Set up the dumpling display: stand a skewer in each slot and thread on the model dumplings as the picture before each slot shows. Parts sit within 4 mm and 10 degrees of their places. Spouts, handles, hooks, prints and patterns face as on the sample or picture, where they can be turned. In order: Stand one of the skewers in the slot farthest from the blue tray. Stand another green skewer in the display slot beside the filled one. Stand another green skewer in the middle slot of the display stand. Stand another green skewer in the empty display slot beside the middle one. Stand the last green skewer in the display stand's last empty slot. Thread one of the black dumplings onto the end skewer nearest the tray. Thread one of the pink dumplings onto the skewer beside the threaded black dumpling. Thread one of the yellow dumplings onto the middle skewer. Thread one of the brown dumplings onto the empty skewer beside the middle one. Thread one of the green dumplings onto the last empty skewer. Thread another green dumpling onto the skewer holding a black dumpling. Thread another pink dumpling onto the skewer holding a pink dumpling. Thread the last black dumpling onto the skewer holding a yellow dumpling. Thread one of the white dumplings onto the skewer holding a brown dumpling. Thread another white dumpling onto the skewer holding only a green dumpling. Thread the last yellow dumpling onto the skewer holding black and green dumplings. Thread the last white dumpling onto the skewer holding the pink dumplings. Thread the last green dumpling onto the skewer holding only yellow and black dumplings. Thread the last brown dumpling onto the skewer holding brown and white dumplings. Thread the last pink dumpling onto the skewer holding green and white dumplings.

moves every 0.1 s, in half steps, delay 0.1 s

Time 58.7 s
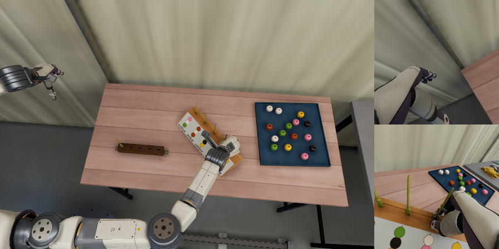C566 R538770350487594532586495551000t515539625i516553626m506544568r490541560l478541555e481704255 L366712392500600500501500400096t515512623i521394624m504394625r487393622l472396602e289674335

Rt500501500i500498500
Rt500499500i500501500
Rt500497500i500503500
Rt500495500i499505500
Rt500490500i499510499m500500503r500500502l500500502
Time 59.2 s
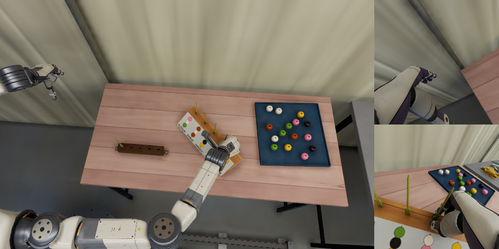C566 R538770350487594532586495551000t516537624i516556626m506544568r490541560l478541555e481704255 L366712392500600500501500400096t515512623i521394624m504394625r487393622l472396602e289674335

Rt500490500i499508500m500500502r500499503l500499503
Rt499490500i499505500m500501503r500498503l501498503
R500498500i500501500m500500502r500499503l501499503
R504486496m500500502
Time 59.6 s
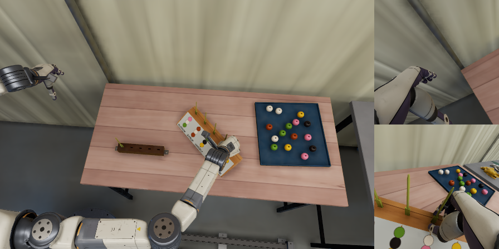C566 R538770350487594531586495551012t516527624i515563626m506544571r490539564l479539558e481704255 L366712392500600500501500400096t515512623i521394624m504394625r487393622l472396602e289674335

R509468489500498500500t499499500m500500502r500500502
R507448478500496500500t500504500m500500502r500501501e498502470
R498436470500492500500t500505500m500500502e495504456
R477438460500488500500t500505500e492506439
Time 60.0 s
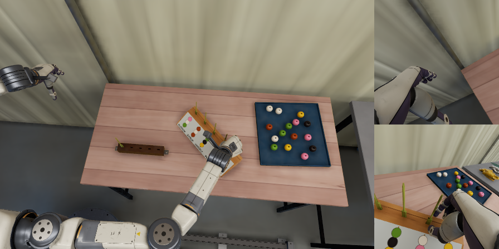C566 R539760346486594531584495554010t515528624i516563625m506544573r490540565l479539559e480704249 L366712392500600500501500400096t515512623i521394624m504394625r487393622l472396602e289675335

R451450455500484500500r500500501e491504427
R425466457498480500500e487506425
R406478462498478500500
R398492473498478500500
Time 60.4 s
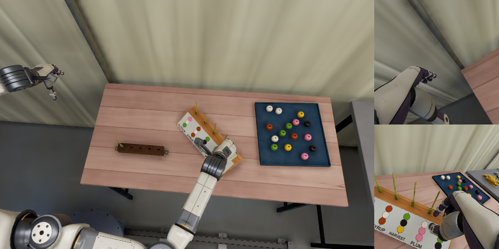C566 R524752337483594528577495564007t515531624i516563625m506544574r490540566l479539559e478705233 L366712392500600500500500400096t515512623i521394624m504394625r487393622l472396602e289674335

R395500481498480500500
R391506489498480502500e485504459
R390508495498480502500
R388510500498480502500
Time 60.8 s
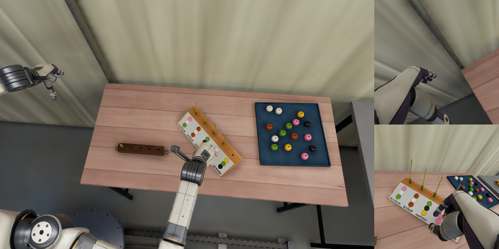C566 R502753334479595524567495574007t515531624i516563625m506544574r490540566l479539559e474705224 L366712392500600500501500400096t515512623i521394624m504394625r487393622l472396602e289674335

R391512505498480502500
R391512509498480502500e498498496
R393514511498482500500e502500506
R393514515498482500500e505502512
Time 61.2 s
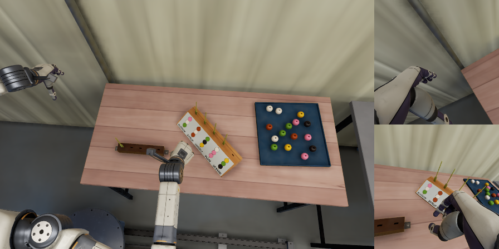C566 R479755335477595520556497583007t515531624i516563625m506544574r490540566l479539559e474704222 L366712392500600500501500400096t515512623i521394624m504394625r487393622l472396602e289674335

R391516517498482500500e508500523
R392516521498482502500e514498531
R394516523498480502500e513500543
R396516525498480500500e516504553
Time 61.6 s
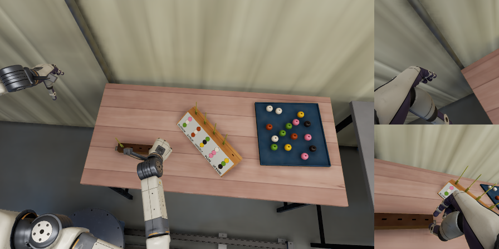C566 R456759339474595515544498590007t515531624i516563625m506544574r490540566l479539559e476704229 L366712392500600500501500400096t515512623i521394624m504394625r487393622l472396602e289674335

R396516527500480500500
R396520527498480500500
R398520529498478502500
R404524532498476500500
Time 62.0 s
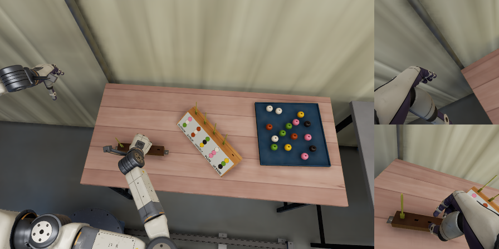C566 R434762345472596510530499595007t515531624i516563625m506544574r490540566l479539559e480704244 L366712392500600500501500400096t515512623i521394624m504394625r487393622l472396602e289674335

R412526528498474500500
R439530520498480500500
R465534510500486500500
R486534503
